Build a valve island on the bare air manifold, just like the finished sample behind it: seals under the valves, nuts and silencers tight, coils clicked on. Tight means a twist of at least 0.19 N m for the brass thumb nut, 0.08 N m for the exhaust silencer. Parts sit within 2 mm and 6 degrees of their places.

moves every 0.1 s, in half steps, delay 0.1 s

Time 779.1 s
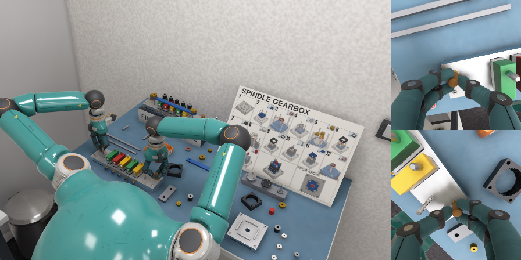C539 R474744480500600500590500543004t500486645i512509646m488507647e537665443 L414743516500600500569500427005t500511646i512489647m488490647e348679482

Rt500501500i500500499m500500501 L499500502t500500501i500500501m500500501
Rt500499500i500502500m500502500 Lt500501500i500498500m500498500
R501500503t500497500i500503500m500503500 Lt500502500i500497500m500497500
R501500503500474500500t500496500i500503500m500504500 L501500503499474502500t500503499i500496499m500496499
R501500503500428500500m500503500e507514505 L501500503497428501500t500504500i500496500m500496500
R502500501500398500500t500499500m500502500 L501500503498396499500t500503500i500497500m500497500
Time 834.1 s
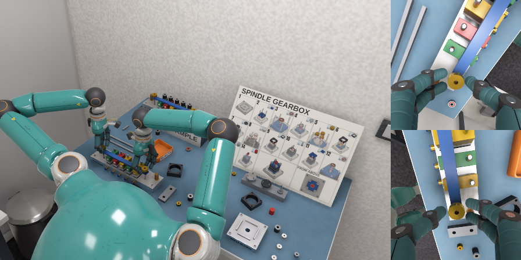C539 R463735479500600500541500591028t500477645i512522647m488522646e528662444 L418735506500600500514500401026t500522645i512479646m488479646e348680482

R500500500498382499500e510530513 L500500500500382500500e499506502
R502502501498380499500 L500500500500380500500
R502500501500380500500e508530512 L500500500500380500500
R502500501500382500500 L498502499497380501500
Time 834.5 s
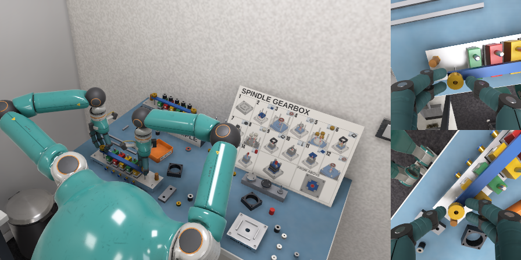C539 R463735479500600500456500590028t500477645i512522647m488522646e531669446 L418735506500600500585500447028t500523645i512478646m488478646e348681482

R500500500501380498500e505524509 L500500500498380499500
R500502500501380498500 L500500500500382500500
R500500500500380500500e503524508 L500500500500382500500
R502500501498382499500 L500500500497380501500
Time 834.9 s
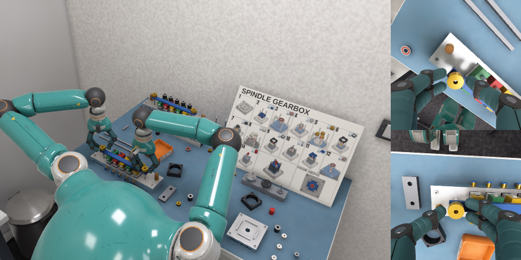C539 R463735479500600500402500522028t500477645i512522647m488522646e532675448 L418735506500600500594500533028t500523645i512478646m488478646e348680482

R499500502500384500500e500518506 L500500500498382499500
R499500502500382500500 L502500501500382500500
R500500500501380498500e499510504 L500500500499380502500
R500500500501382498500e497506503 L500500500497382501500
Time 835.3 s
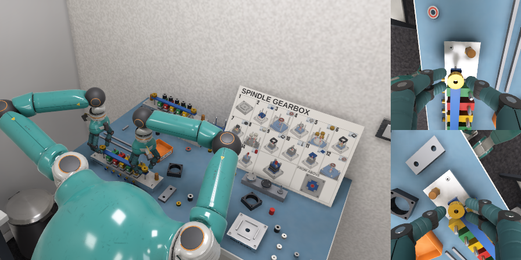C539 R463735479500600500421500439028t500477645i512522647m488522646e532678449 L418735506500600500534500594028t500523645i512478646m488478646e348680482

R498500499500380500500 L500500500500382500500
R500500500498382499500e500522506 L500500500500382500500
R500500500499382497500 L500500500500382500500
R499500502500380500500e499514504 L500500500498378499500e499504502
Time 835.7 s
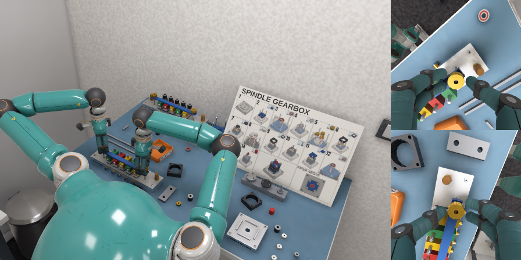C539 R463735479500600500497500400028t500477645i512522647m488522646e532682451 L418735506500600500449500586028t500523645i512478646m488478646e348679481

R500502500500380500500t500504500i500495500m500496500 L500500500498380499500t500495500i500505500m500504500
R500500500500380500500 L502498501500380500500
R498502499500400500500t500504500i500495500e499514504 L500502500499400502500t500495500m500504500
R497500501500444500500t500504501i500495500m500496501 L498500499498444499500t500501500i500505500m500505500
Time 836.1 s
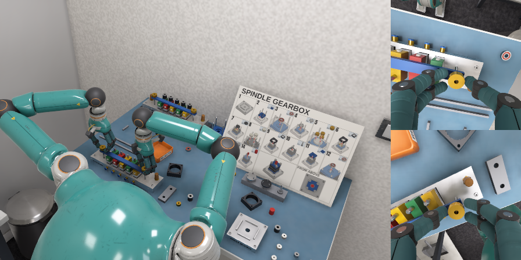C539 R463735479500600500575500433021t500480645i512518647m488519646e532686451 L418735507500600500401500516021t500520646i512482647m488481646e348680482

R499498502500500500500t500504500i500495500m500496500 L498500499498500499500t500501500i500505500
R500498500500562500500t500499500i500500499m500496500 L500498500500562500500i500505500m500504500
R502500501500602500500t500502499i500497499m500498499e499486497 L500500500502602501500i500500499m500505500
R500500500500618500500t500507497i500495498m500495498 L499500502503618499500m500505500
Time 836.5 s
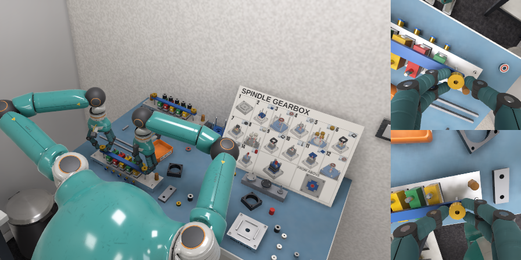C539 R463735479500600500571500430018t500482646i512516647m488518647e532685451 L418735506500600500402500521019t500521646i512485647m488485646e348680482

R499500502502620501500t500512496i500491497m500492497e501480496 L499500502500620500500t500498499i500502499m500501499
R502500501500620500500t500512496i500491497m500491497 L500502500500618500500t500493498i500507499m500503499
R500500500500618500500t500510496i500491497e500478494 L498500499500618500500t500489496i500511497m500506497e499506502
R501500498500618500500 L498500499502620501500t500488496i500512496m500508497
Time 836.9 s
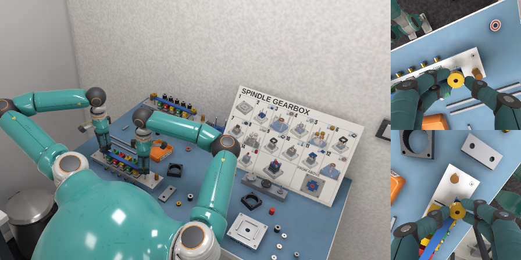C539 R463735480500600500480500402014t500484645i512515646m488516646e532680450 L419735507500600500464501593016t500519645i512485647m488488646e348680482

R501500498502620501500i500491497 L500500500502620501500
R500500500502620501500t500510496e499476493 L499500502502620501500
R500500500500618500500 L499500502501618498500
R498500499499620502500e497474492 L499500502501620498500i500512496
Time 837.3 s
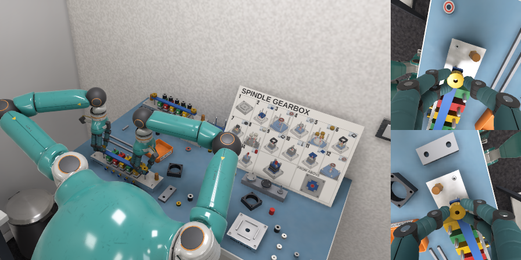C539 R464735479500600500418500443014t500484645i512514646m488516646e532677449 L419735506500600500539500592014t500518645i512485647m488488646e348680482

R498500499499620502500 L499500502503620499500
R498500499500620500500 L499500502503620499500
R498498499500618500500e494468489 L501500503503618499500
R498500499502618501500 L501500503500618500500
